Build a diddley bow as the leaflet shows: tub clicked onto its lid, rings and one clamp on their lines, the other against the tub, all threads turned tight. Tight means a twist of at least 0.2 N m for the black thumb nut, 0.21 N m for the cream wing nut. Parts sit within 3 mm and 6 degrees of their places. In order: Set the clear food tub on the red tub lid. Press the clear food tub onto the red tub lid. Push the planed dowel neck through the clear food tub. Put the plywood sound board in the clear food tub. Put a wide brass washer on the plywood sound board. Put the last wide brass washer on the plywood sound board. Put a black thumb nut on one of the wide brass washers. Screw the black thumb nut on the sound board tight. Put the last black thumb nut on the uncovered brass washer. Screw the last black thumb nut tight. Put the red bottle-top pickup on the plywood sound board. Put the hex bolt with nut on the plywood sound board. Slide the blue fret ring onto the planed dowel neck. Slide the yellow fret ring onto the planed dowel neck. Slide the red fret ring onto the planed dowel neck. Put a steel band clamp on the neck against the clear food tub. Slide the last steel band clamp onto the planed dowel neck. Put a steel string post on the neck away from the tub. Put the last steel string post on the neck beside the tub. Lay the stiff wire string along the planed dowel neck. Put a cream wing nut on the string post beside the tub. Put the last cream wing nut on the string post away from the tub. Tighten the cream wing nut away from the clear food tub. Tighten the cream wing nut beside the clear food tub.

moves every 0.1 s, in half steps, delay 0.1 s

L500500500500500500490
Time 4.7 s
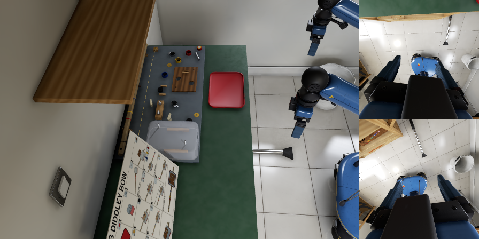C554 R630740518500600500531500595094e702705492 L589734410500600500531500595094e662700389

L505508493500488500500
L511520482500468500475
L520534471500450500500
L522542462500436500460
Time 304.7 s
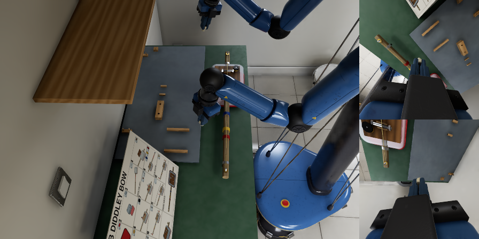C554 R514728546478598504407480470007e590710516 L505736417487599504437489577007e584712401

R542542499500490488500 L529530455505422491500
R544542499498488488500 L529530455505422491500
R544542499498488488500 L530530457503422491500
R542544497498490488500 L530530457503422491500
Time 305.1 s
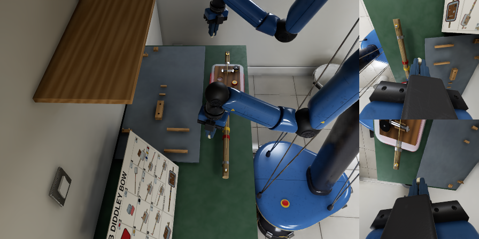C554 R523737546486599502408488462007e597713514 L512742407492600503404492527007e590714397

R542544499500490490500 L527530455501422494500
R542542499501488492500 L527530455501422494500
R542542499499488492500 L528528457501422496500
R540540500499490494500 L530528457500422498500
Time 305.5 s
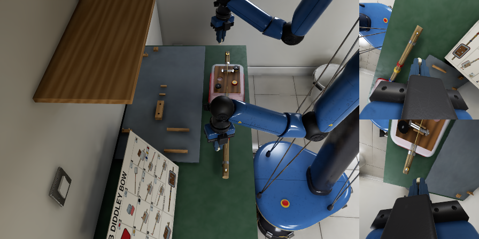C554 R534748545495600500412495453007e605715511 L519750396497600501408498460007e598716394

R535536501501492494500 L530528457500422498500
R530532499501492494500 L528528457500424498500
R526526500501492496500 L523526464500434498500
R520520499500494498500 L518520473500450498500
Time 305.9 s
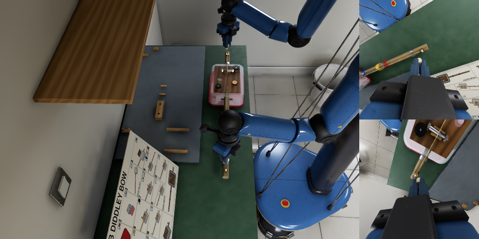C554 R540756545499600500415499448007e609716509 L525756388499600500440499420007e603717393

R510510500500498498500 L510510484500472498500
hold
L500500500
L500500500500500500500
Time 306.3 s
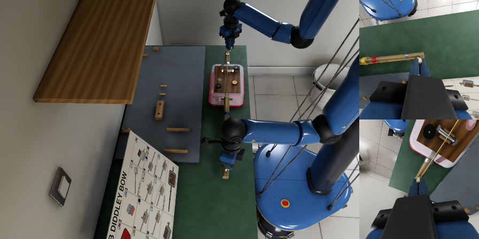C554 R543758546500600500416500446007e612717508 L527759384500600500461500408007e605717393

R498500500 L500500502
R493504509 L493506505
R490510516 L485512510502500500500
R492510511500500502500 L489510508
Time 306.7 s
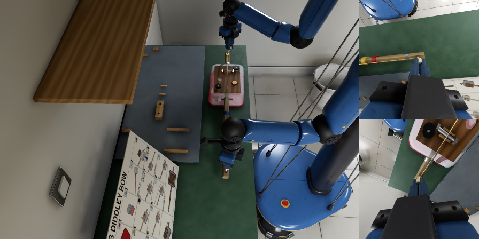C554 R542759547501600500416501446007e610716509 L526760385500600500461500408007e603717393

R497508505 L496508503
R500508502 L500508500
R502508500 L502508500
R502508500 L502508500
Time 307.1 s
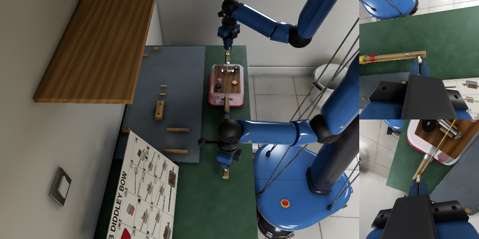C554 R541761548500600500416500446007e610716509 L525762386500600501461501408007e603717393

R500508500 L500508500
R500506500 L500506500
hold
hold
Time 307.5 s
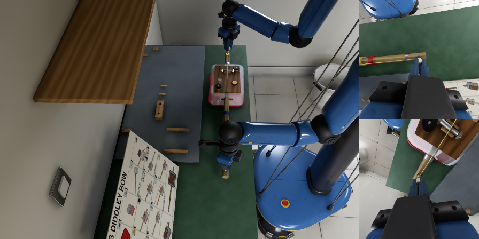C554 R541762548500600500416500446007e610716509 L525763385500600501461501408007e604717393

hold
hold
hold
L496500503
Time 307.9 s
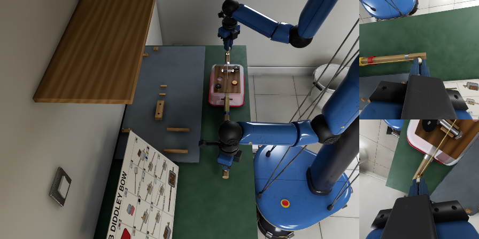C554 R541762548500600500416500446007e610716509 L525763385500600501461501408007e604717393

hold
hold
hold
R502496500
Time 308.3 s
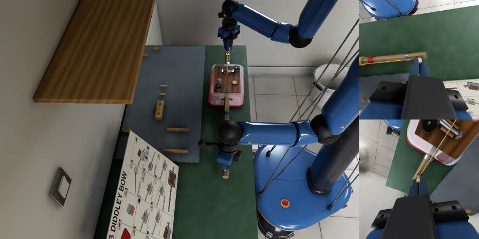C554 R541762548500600500416500446007e610716509 L525763386500600501461501408007e603717393

R504486497498500498500
R507482493
R510484486
R508490489
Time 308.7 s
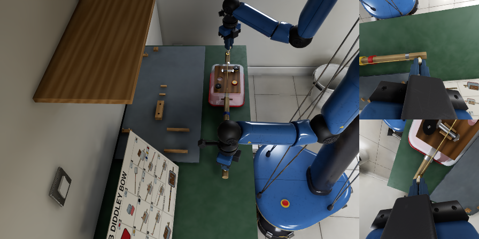C554 R543759546500600499416500446007e611717509 L524763386500600501461500408007e603717393

R503496495
hold
hold
hold
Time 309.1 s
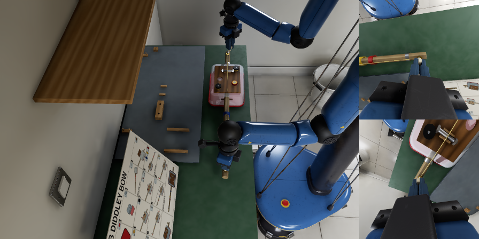C554 R543758546500600499416500446007e612717509 L525763386500600501461501408007e603717393

hold
R500500500
hold
hold
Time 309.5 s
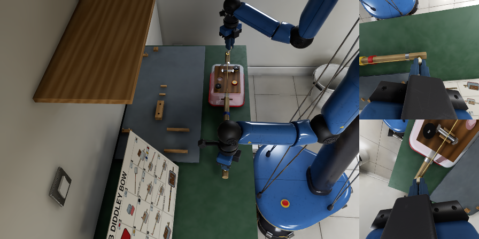C554 R543759546500600499416500446007e611717509 L524763386500600501461501408007e603717393

R500502502
R495506509
R492510515
R496508511
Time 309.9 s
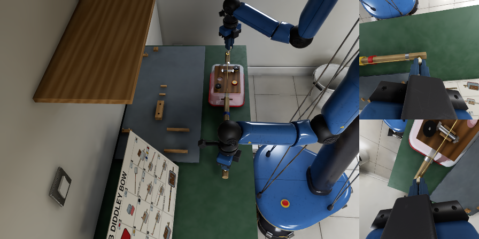C554 R542760547500600499416500446007e610716509 L524763386500600501461501408007e603717393

R499506504
R500506500
R500508498502500500500
R500510498
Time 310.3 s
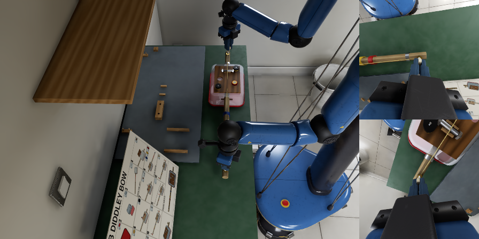C554 R542761548500600500416500446007e610716509 L524763386500600501461500408007e603717393

R500510500
hold
hold
hold
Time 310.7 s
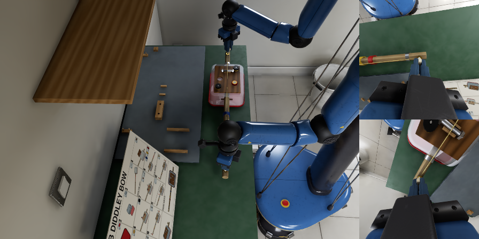C554 R542763548501600500416501446007e611717509 L524763386500600501461501408007e603717393

hold
R502504500 L502504498
R502508500498500502500 L502508498498498498500
hold
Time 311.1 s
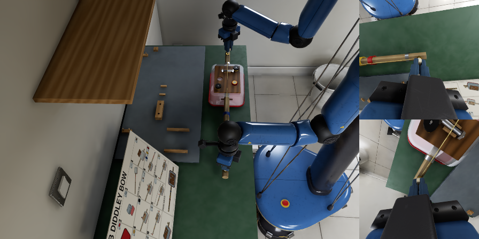C554 R542764548500600500416500446007e611717509 L525764386500600500461500408007e603717393

L500502500
hold
hold
hold
